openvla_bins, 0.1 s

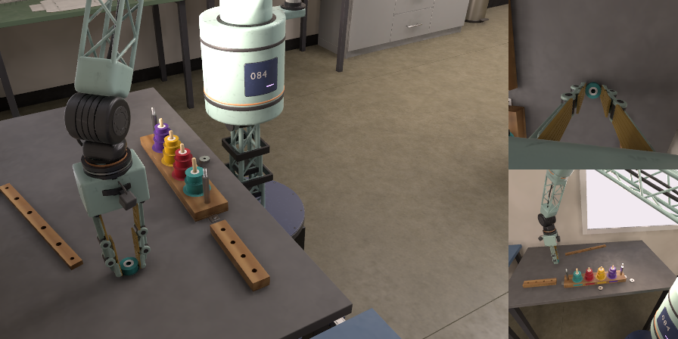R -269 192 1054, 1 83 55, -88 27 -39, 39. Base. Camera 1574, -1 -83 -56

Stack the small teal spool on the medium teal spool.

133 116 132 128 128 128 42 128 128 128
